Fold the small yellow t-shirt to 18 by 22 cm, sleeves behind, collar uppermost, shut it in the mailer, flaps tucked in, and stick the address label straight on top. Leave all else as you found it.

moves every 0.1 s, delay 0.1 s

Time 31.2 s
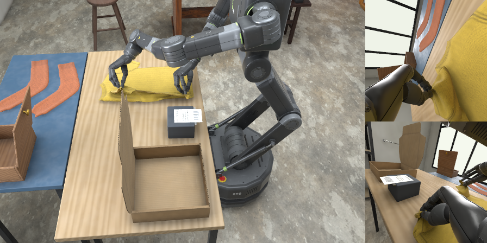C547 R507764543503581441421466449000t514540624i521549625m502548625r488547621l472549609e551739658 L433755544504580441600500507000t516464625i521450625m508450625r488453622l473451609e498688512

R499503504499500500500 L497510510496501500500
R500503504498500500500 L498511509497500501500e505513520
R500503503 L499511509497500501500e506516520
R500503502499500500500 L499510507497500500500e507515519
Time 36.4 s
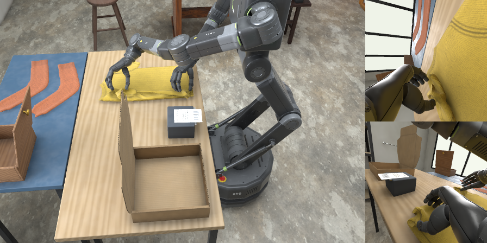C547 R507767551503579439421464450048t515515625i521579626m504579625r487579622l472581609e553736666 L431765552504574433600500507049t515485624i521422625m504421625r487421622l472419609e504700531

R501489508 L502489505
R500488510503500500500 L503487505503500500500
R499486510507500500500 L504485503508500501500
R496483510512500501500 L505482501513500501500
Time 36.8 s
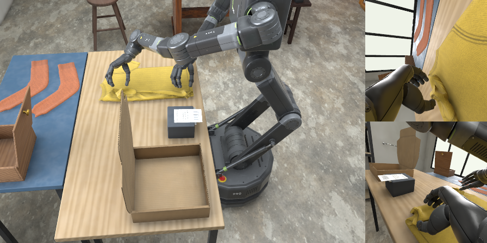C547 R507763555503580440421465449048t515515625i521579626m504579625r487579622l472581609e553733669 L432761554504575434600500507049t515485624i521422625m504421625r487421622l472419609e504698531

R494480512515500501500 L508479500516500501500
R492478515516500501500 L511478499517500501500
R491477517515500501500e470485505 L512477499516500501500
R492479516513500501500 L512479500514500501500e500495469
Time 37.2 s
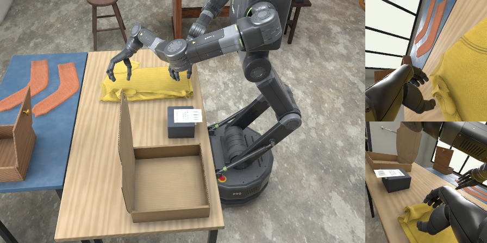C547 R505756561502590456421474444048t515515625i521579626m504579625r487579622l472581609e545730671 L434754556503587451600501506049t515485624i521422625m504421625r487421622l472419609e501696516

R493483512510499501500 L510483500511499500500
R496489507506499500500 L506488499507499500500
L503495499
R500498500
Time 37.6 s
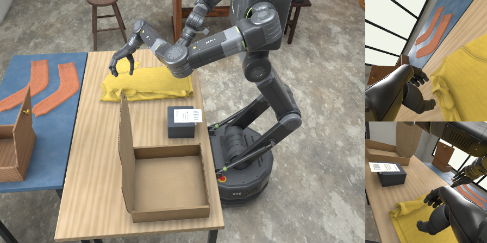C547 R501749567502595469422482440048t515515625i521579626m504579625r487579622l472581609e536724672 L438747556502594466600501507049t515485624i521422625m504421625r487421622l472419609e501695505

hold
hold
R501500493502502500500 L502501496t500496500i500503500m500503500r500503500l500504500
R501502487504505500500 L502503491501501500500t500494500i500505500m500505500r500505500l500506500
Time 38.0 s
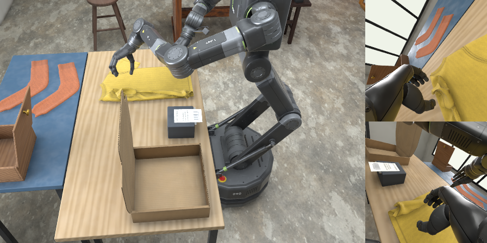C547 R501749567502595469422483440048t515515625i521579626m504579625r487579622l472581609e535725671 L438747556502594466600500507049t515485624i521422625m504421625r487421622l472419609e502695505

R500504478506508500500 L501507485502501500500m500505500r500505500
R500506473508511500500 L501509481503500500500i500501500m500501500
R500507470509513499500 L501511481503500500500t501488498i500506499m500503499
R500507472509514499500 L501511482504500500500t500497500i500501500m500501500
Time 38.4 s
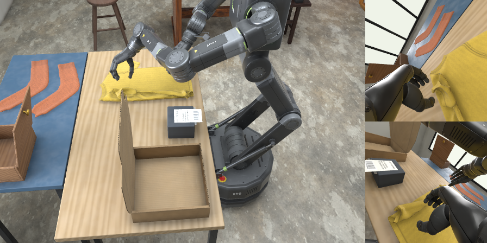C547 R501752558499598478415488449048t515515625i521579626m504579625r487579622l472581609e532733653 L438750551502595469600500507039t515479624i521426625m504426625r487427622l472425609e504697499

R500508474510513499500 L501511484504500501500t500491498i500505499m500504499
R500508476510513500500 L501510486503500501500t499505501i500499501m500500501
R500509479510513500500 L502511489503501500500
R500509482509513500500 L502511490503501500500
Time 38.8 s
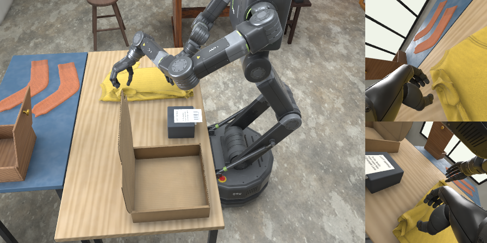C547 R500756548498600492406495465048t515515625i521579626m504579625r487579622l472581609e531737632 L438756544502596474600500506031t515474624i521429625m504428625r487427622l472425609e507700493

R501509486509513499500e498500462 L501510493504500500500
R501510488509513499500 L501511495
R501511492507509500500 L501511498502500500500e502503497
R501511495504505500500 L501511500e502502499
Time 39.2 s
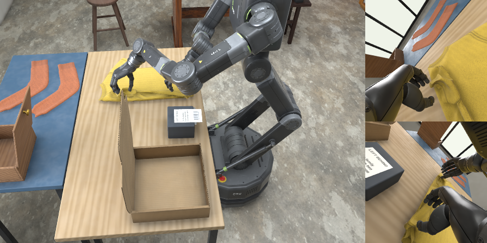C547 R500760543499600505401500483048t515515625i521579626m504579625r487579622l472581609e531737619 L438761542502598478600499506035t515478625i521428626m504428626r487427622l472425609e508702490

R501512497 L501510502e502503502
R501513498 L501511503e502505503
R501512500 L501510503e501505504
R501510502 L501509504e501505505
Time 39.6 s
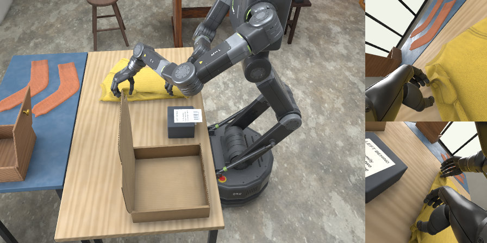C547 R500766542499600508401501485048t515515625i521579626m504579625r487579622l472581609e533738618 L438766542502598479600499506036t515478625i521428626m504428626r487427622l472425609e509704491

R501508506 L500507507e500504507
R500507509 L500507510e499504509
R500505511 L500505511e499503509
R500502511 L500503511e499502509
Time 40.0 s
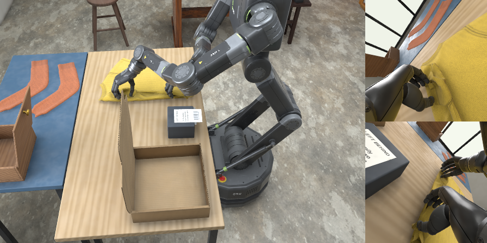C547 R500769543499600508401500485048t515515625i521579626m504579625r487579622l472581609e533738620 L438769544502598478600499506036t515478625i521428626m504428626r487427622l472425609e509705494

R500501510 L500501510e499501508
R500500509 L501500509e499501507
R500499508 L501499509e498500507
R500499508 L500499509
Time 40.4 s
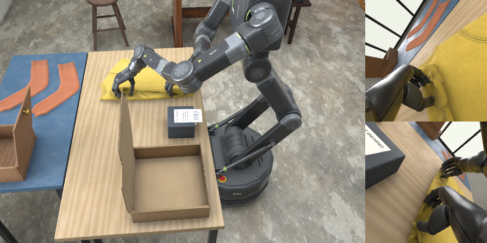C547 R499770548499600507401500485048t515515625i521579626m504579625r487579622l472581609e534739625 L438770548502598479600499506036t515478625i521428626m504428626r487427622l472425609e508706498

R500499508 L500499509
R500499508 L500498509
R501499507 L500499508
R501499506 L500499507
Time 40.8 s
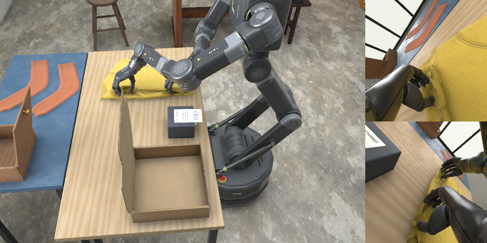C547 R499770551499600507401500485048t515515625i521579626m504579625r487579622l472581609e534739628 L438770552502598478600499506036t515478625i521428626m504428626r487427622l472425609e507706501

R501499505 L501499506i500499499
L501499505
hold
R501499501
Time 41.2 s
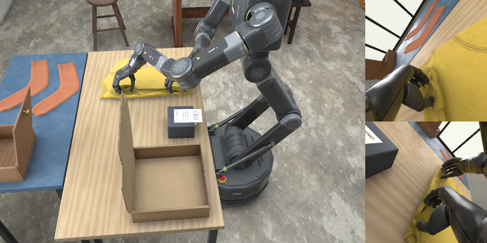C547 R499770552499600507401500485048t515515625i521579626m504579625r487579622l472581609e534739629 L438770554502598478600500506036t515478625i521427625m504428626r487427622l472425609e507706503

Li500500501
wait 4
L501498501
R500499501
hold
hold
hold
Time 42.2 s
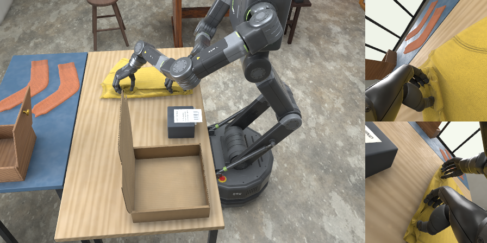C547 R499770553499600507401500485048t515515625i521579626m504579625r487579622l472581609e534739629 L438770554502598478600500506036t515478625i521427626m504428626r487427622l472425609e507706503

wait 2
R501501500 L501501500503500501500
R502502500 L501502499505500501500
R502503500 L501502498506500500500
R501503499 L501502499507500500500
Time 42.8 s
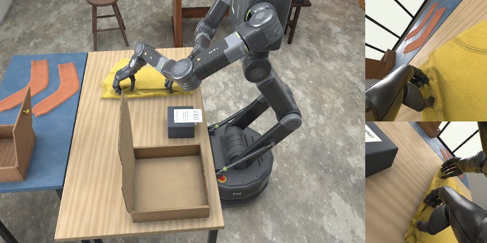C547 R499771552499600507401500485048t515515625i521579626m504579625r487579622l472581609e534739629 L438771554501599484600500506036t515478625i521427626m504428626r487427622l472425609e508707500

R501502499 L501502498505500501500i500501500
R501501498 L501501497503500500500
R501500497t501500500i501500500 L501500497
R501500495 L501500495i500500499m500500499
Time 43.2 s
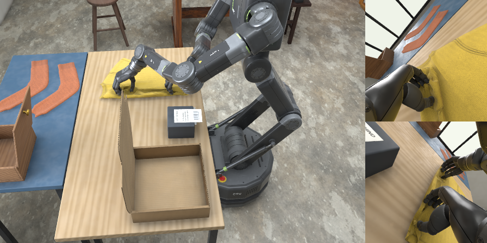C547 R499771552499600507401500485048t514515624i521578626m504579625r487579622l472581609e535739629 L438771554501599489600500506036t515478625i521428626m504428626r487427622l472425609e509708498

R501500494t502500500 L501501494500500500500
R501500493 L502501492t500501500
R502500492 L502500492
R502500492 L501500491
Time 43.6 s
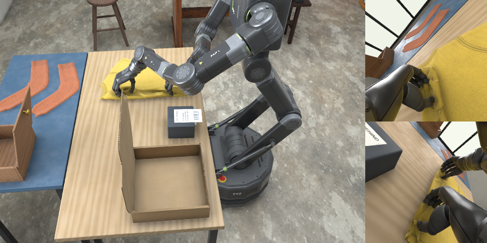C547 R499771549499600507401501485048t514515624i522578626m504579625r487579622l472581609e535739626 L438771551501599489600500506036t515479625i521428625m504428625r487427622l472425609e510708495

R501500492t502500500 L501500492i500500501
R501500493 L501500493t500500499m500500501
R501500496 L501500496
Rt502500500
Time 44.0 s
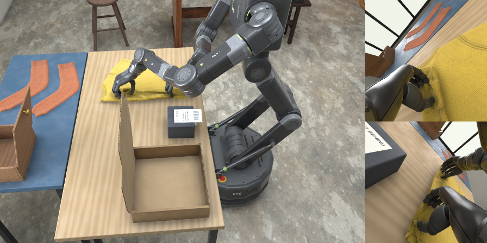C547 R500771546499600507401501485048t514515624i522578626m504579625r487579622l472581609e535739623 L438771548501599489600500506036t515479624i521428625m504428625r487427622l472425609e511708493

Rt503500500 Lm500499500
hold
Lt500500501
R500499500 L501499499i500499500
R500497500 L501498499
R501495500 L501495500
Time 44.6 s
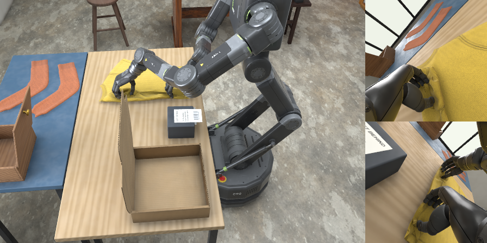C547 R500771546499600507401501485048t516515624i522578626m504579625r487579622l472581609e535739623 L438771548501599489600500506037t515479625i521428626m504427625r487427622l472425609e511708493

R501492500t501500500 L500493501
R501490501t500501500 L500490501
R500488501t498500500 L501488501e497493497
R501487502 L501486500i500501500
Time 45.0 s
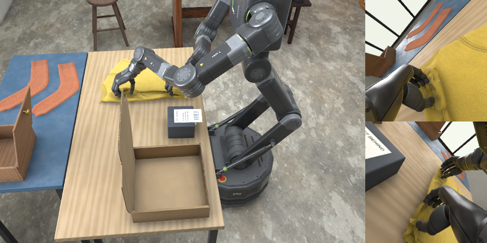C547 R500767546499600507401500485048t517515624i522578626m504579625r487579622l472581609e534739623 L438768548501599489600500506037t515479625i521427626m504427625r487427622l472425609e510706492

R501487502e494497500 L500487500m500501500
R500488505499498500500 L501488501501501500500
R499488511499495500500 L503488501501503500500
R497488520499492500500 L505487499502504500500
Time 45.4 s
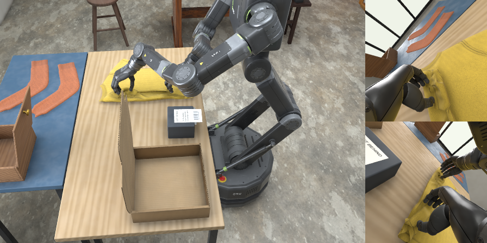C547 R499763548499600506402500482048t515515624i522578626m504579625r487579622l472581609e532738625 L438763548501600490600500504036t515479625i521428625m504428625r487427622l472425609e510704490

R495488529498491500500 L507487498503505500500
R493488537498491499500 L508487497503505500500
R492489543498491499500e496490551 L510488497502505500500
R491489546498491500500e498485556 L512489498503505500500
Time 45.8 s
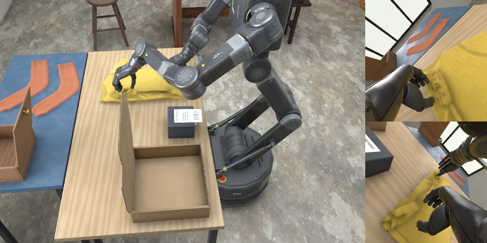C547 R497758562499600504405501470048t515515624i522578626m504579625r487579622l472581609e530735642 L441758547500600494600500497036t515479625i521428625m504428625r487427622l472425609e511703484

R490490548498491500500 L514491497503505500500
R489492547498491499500 L515492497503505500500
R489494544498491499500 L516493498503505499500
R489495538498491500500 L517495499502507499500
